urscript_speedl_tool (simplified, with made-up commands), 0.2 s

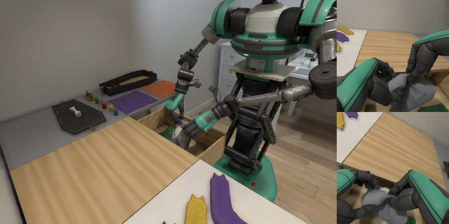R 28 500 775, 21 98 -7, -82 14 -55, 0, tips 14 36 126, 20 50 126, 4 51 125, -12 47 121, -28 49 109. L 69 516 749, -59 70 40, 63 9 77, 35, tips 15 -23 124, 21 -73 125, 4 -73 125, -12 -74 122, -27 -76 109. Base. Camera 1330, -2 50 87, 100 5 0

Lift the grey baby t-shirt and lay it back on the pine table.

right: speedl(in_tool([0.000, 0.000, 0.000, 0.00, 0.00, 0.00]), a=5)
right: rq_move(255)
right: set_thumb([0.000, 0.000, 0.000])
right: set_index([0.000, 0.000, 0.000])
right: set_middle([0.000, 0.000, 0.000])
right: set_ring([0.000, 0.000, 0.000])
right: set_little([0.000, 0.000, 0.000])
left: speedl(in_tool([-0.003, -0.005, 0.000, 0.00, 0.00, 0.00]), a=5)
left: rq_move(188)
left: set_thumb([0.000, 0.000, 0.000])
left: set_index([0.000, 0.018, 0.000])
left: set_middle([0.000, 0.019, 0.000])
left: set_ring([0.000, 0.018, 0.000])
left: set_little([0.000, 0.016, 0.000])
set_base([0.000, 0.000, 0.00])
